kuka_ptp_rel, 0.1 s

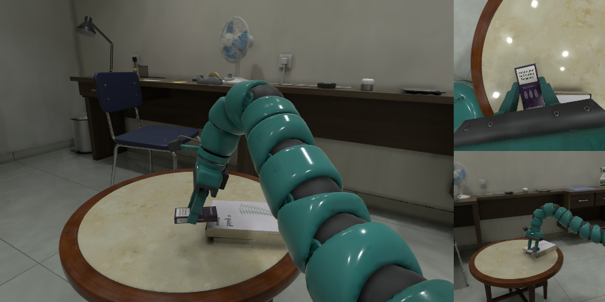R joints -51 34 24 6 11 -39 -72, 740 78 539, 5 32 -95, 99 -16 0, 40. Torso joints 101. Camera 220 160 852, 91 -28 -30, -28 -96 3

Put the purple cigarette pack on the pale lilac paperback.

PTP_REL {A1 1.18, A2 0.90, A3 0.02, A4 -0.17, A5 -2.75, A6 -0.34, A7 -0.43}
GRIP(33.2)
SET_torso({t1 -15.3})
